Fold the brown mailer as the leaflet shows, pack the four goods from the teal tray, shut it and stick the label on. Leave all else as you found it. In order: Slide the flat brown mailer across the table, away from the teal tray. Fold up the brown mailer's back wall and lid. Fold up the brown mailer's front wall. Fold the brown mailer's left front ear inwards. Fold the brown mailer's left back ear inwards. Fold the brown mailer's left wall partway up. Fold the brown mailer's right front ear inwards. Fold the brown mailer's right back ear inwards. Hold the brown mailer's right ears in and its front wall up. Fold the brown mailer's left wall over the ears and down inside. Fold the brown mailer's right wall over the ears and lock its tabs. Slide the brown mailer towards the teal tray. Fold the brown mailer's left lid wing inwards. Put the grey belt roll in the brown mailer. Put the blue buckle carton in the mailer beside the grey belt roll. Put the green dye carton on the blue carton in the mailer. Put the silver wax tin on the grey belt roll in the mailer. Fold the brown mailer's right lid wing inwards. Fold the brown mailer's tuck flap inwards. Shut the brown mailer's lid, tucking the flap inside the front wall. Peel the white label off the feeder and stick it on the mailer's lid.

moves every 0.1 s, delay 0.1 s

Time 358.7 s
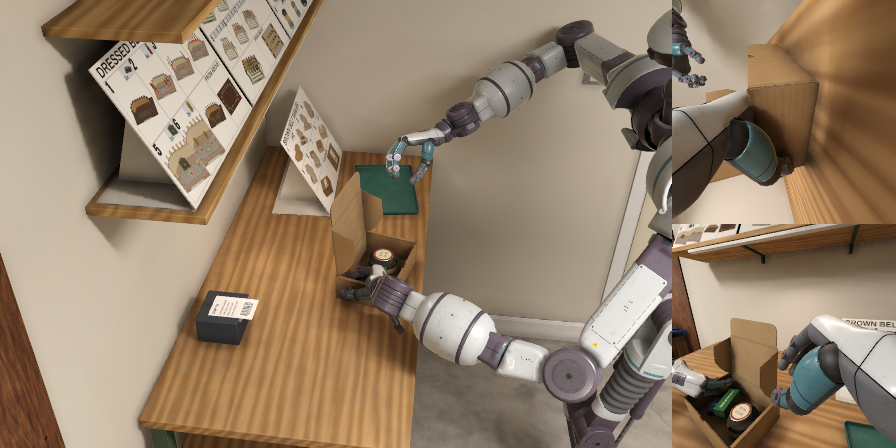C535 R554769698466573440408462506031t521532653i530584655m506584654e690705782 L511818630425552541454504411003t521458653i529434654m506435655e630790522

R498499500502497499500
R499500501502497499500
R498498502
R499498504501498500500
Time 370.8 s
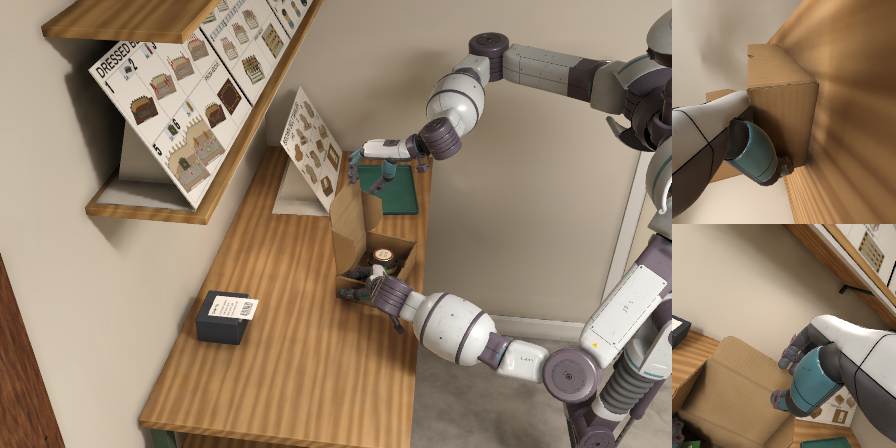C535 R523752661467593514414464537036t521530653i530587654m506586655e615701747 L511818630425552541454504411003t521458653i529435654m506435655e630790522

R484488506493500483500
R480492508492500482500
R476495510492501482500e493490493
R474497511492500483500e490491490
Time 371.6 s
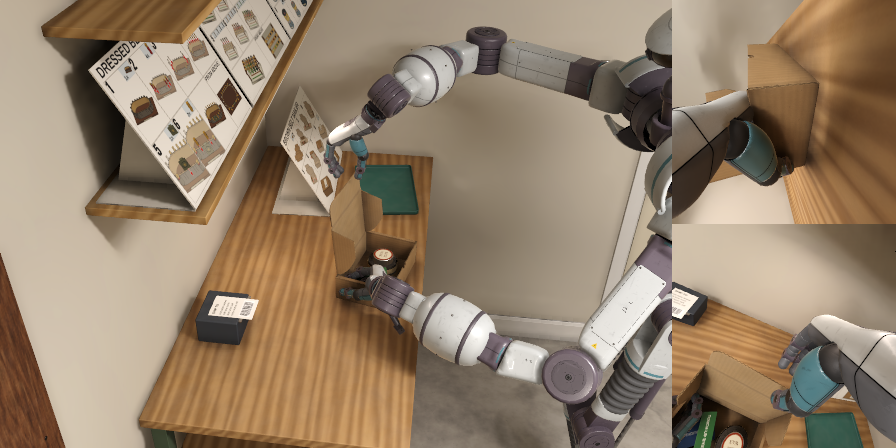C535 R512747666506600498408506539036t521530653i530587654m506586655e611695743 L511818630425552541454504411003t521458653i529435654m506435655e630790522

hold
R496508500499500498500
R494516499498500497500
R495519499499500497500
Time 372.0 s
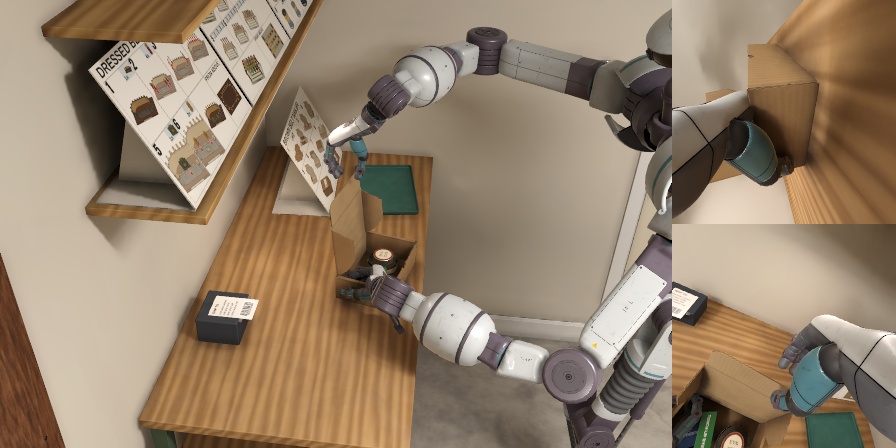C535 R512748666507600497408507539036t521530653i530587654m506586655e611695743 L511818630425552541454504411003t521458653i529435654m506435655e630790522

R498517500
R499516500
R500517500
R500516499
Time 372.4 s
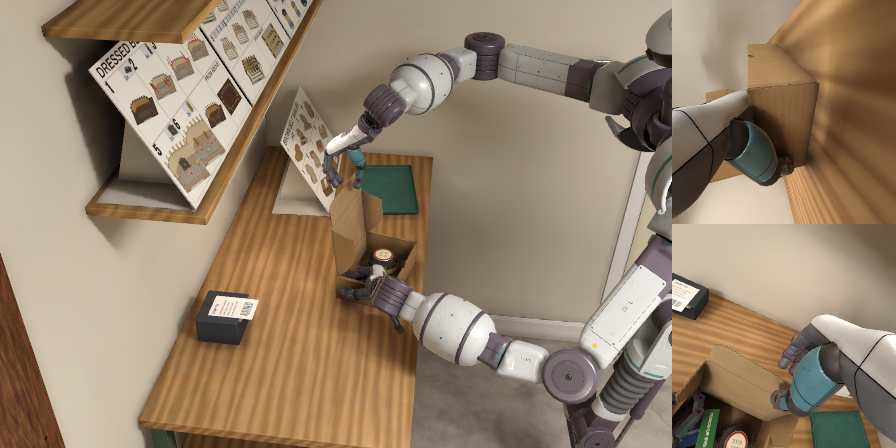C535 R511755665509600497408509539036t521530653i530587654m506586655e610699742 L511818630425552541454504411003t521458653i529435654m506435655e630790522

R500515499
R500511500
hold
hold
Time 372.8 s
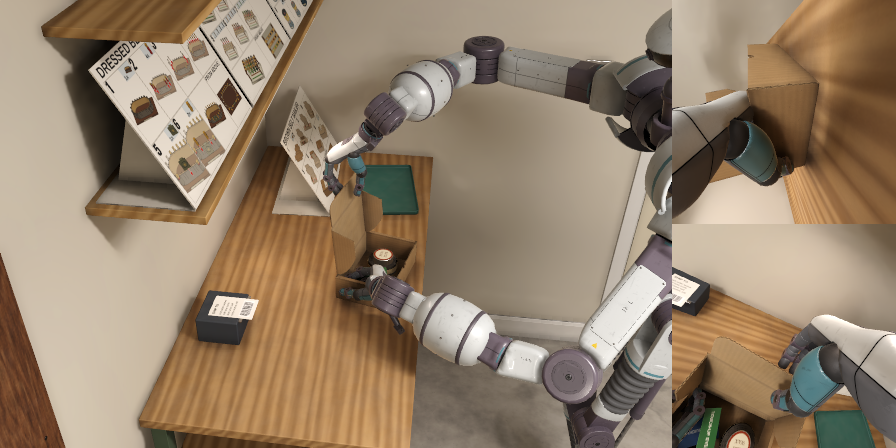C535 R511760665509600497408509539036t521530653i530587654m506586655e610701742 L511818630425552541454504411003t521458653i529435654m506435655e630790522

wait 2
Rt500504500i500498500m500496500
Rt500506500i500496500m500495500
Rm500495500
Rt500504500i500496500m500495500
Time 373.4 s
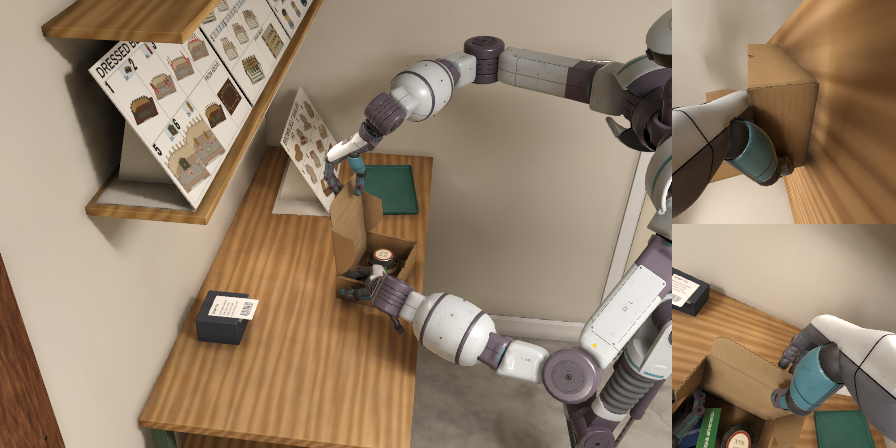C535 R512760665508600497408509539031t521533653i530585654m506583655e610701742 L511818630425552541454504411003t521458653i529435654m506435655e630790522

Rt500503500i500497500m500495500
Rt500503500i500497500m500494500
Rt500504500i500496500m500494500
Rt500504500m500494500
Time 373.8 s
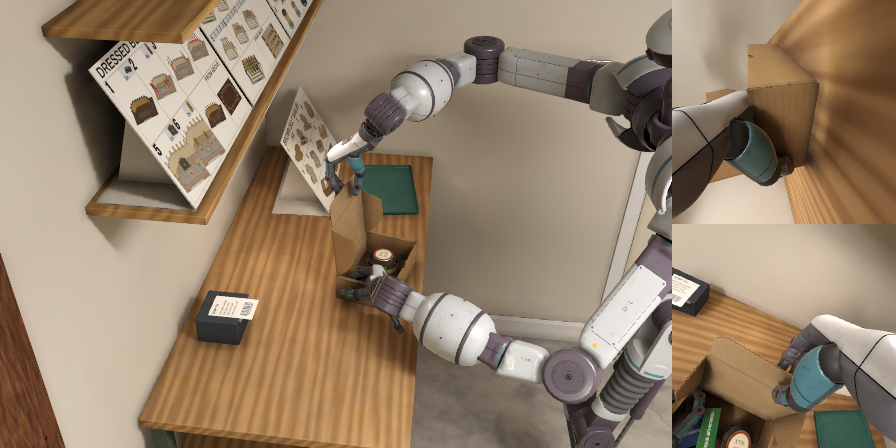C535 R512760665508600497408509539021t522537653i530581654m506577655e610701742 L511818630425552541454504411003t521458653i529435654m506435655e630790522

Rt500504500i500496500m500494499
Rt500504500i500496500m500494499
Rt500504500i500496500m500495500
Rt499504500i500496500m500496500
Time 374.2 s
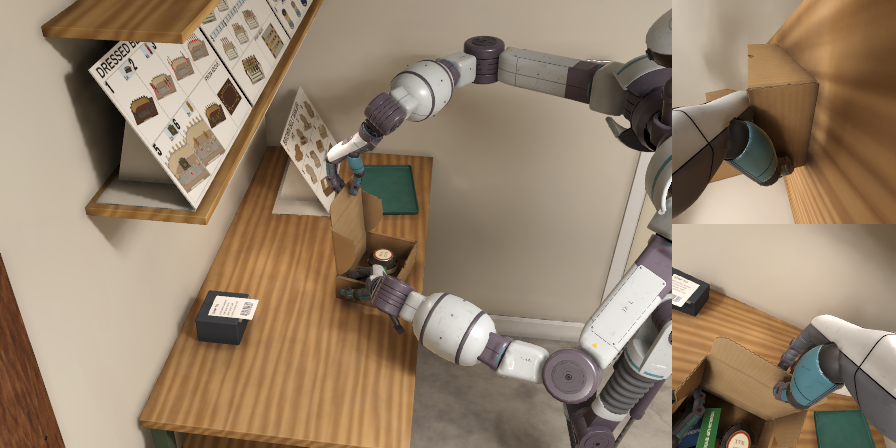C535 R512760665508600497408509539010t522542653i530576654m506569654e610701742 L511818630425552541454504411003t521458653i529435654m506435655e630790522

Rt499504500i500496500m500497500
Rt500504500i500496500
Rt500499500i500496500m501500500
Ri500496500
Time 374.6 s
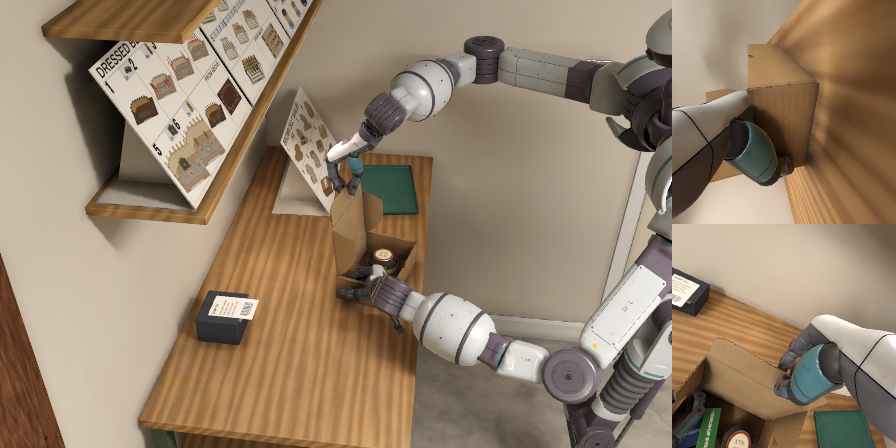C535 R512760665508600497408509539003t521545654i530571654m505566655e610701742 L511818630425552541454504411003t521458653i529435654m506435655e630790522

Ri500496500
Rt500502500m500499500
Rt501511497i500496498m500497498
Rt502521494i499490496m500493497
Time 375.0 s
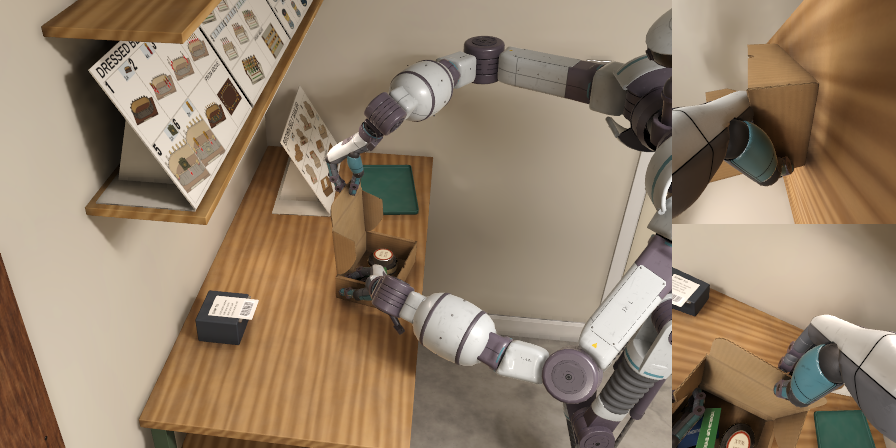C535 R512760665508600497408509539002t521544653i530566655m506567655e610701742 L511818630425552541454504411003t521458653i529435654m506435655e630790522

Rt503526490i499486494m500491496
Ri499486494m500491496
Ri500485493m500489495
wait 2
R501500499503500507500e504497504
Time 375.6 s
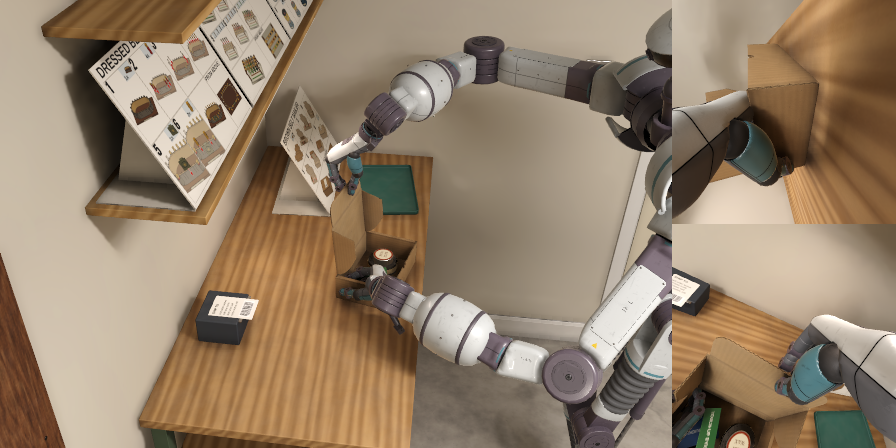C535 R511760665508600497408509539000t521548653i530565654m505565654e610701742 L511818630425552541454504411003t521458653i529435654m506435655e630790522

R504500498506500514500
R506500497507500518500
R506502497507500518500
R505502497508500518500
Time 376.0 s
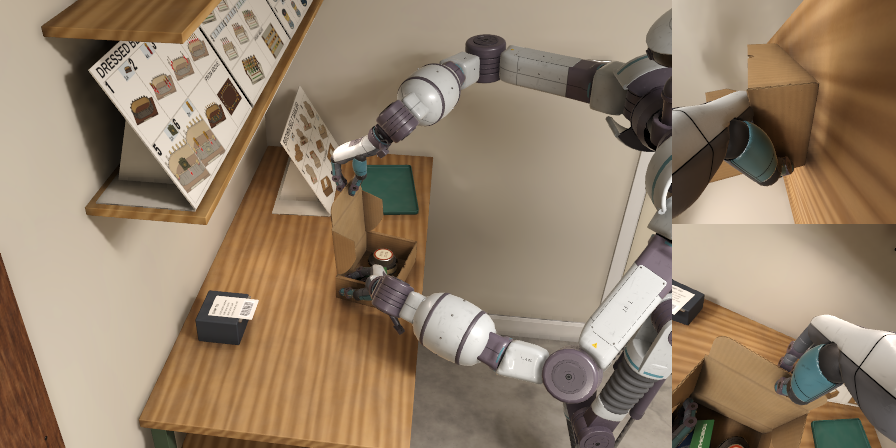C535 R512760665493600504408492539000t521548653i530565654m505565655e613701744 L511818630425552541454504411003t521458653i529435654m506434655e630790522

R505502497508500518500e503506503
R506503496508500519500e502507502
R507504496507500519500e502509501
R508505496508500518500
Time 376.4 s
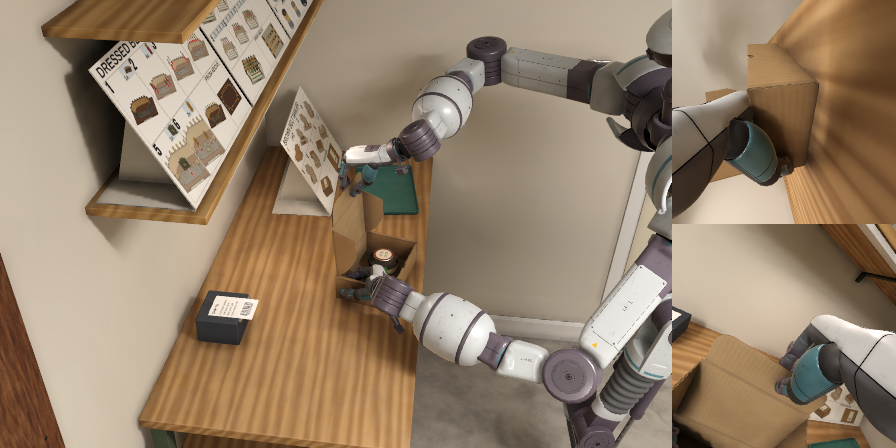C535 R514760664468594514414465537000t521548653i531566654m505566655e614704745 L511818630425552541454504411003t521458653i529435654m506434655e630790522

R507505496508500518500
R507506496508500518500
R507508496508500519500t502523491m502488493
R506509496508500519500e495516492
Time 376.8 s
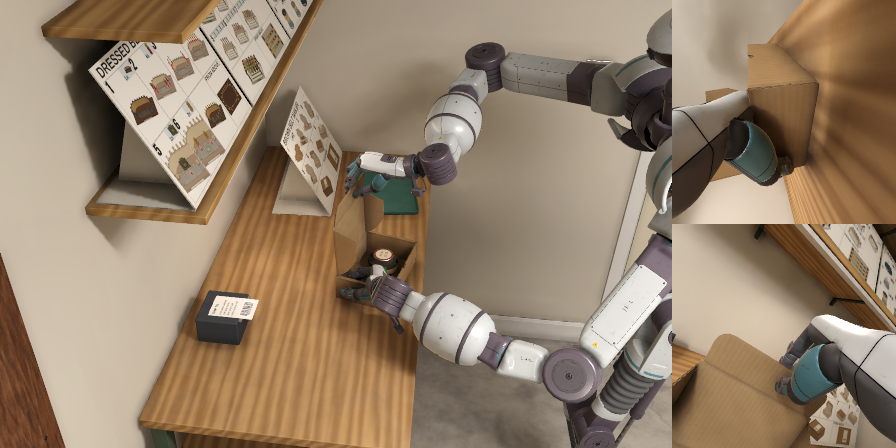C535 R517760663446581524426441532000t521548653i531567654m504566655e614709745 L511818630425552541454504411003t521458653i529435654m506434655e630790522

R505511496508500519500e494516490
R503513497508500518500e493517489
R501516498508500518500e494519488
R495520500507500516500e493519487
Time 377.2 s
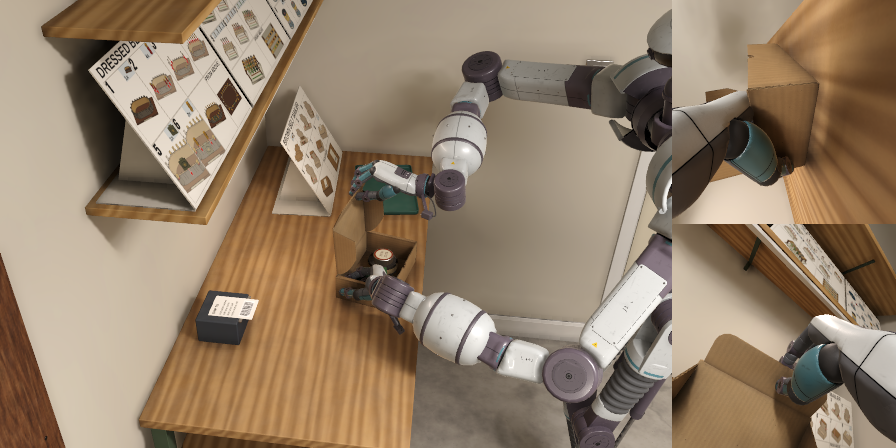C535 R519762662427561531444421524000t521549652i531567654m505567655e613715742 L511818630425552541454504411003t521458653i529435654m506435655e630790522

R489523503506500513500
R486525504505500511500
R485525504505500510500
R486526504505500509500
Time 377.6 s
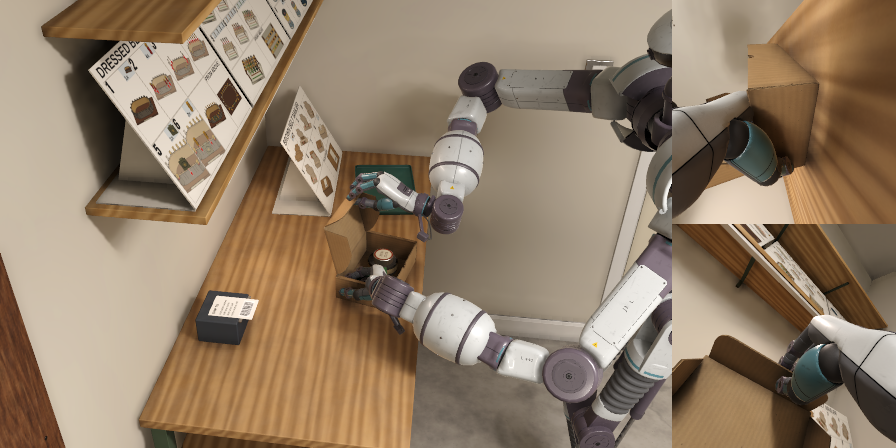C535 R516767664417543535461410517000t521550652i531567654m505567655e610722737 L511818630425552541454504411003t520458653i529435654m506435655e630790522

R487524504505500509500
R491518502503500506500
hold
hold
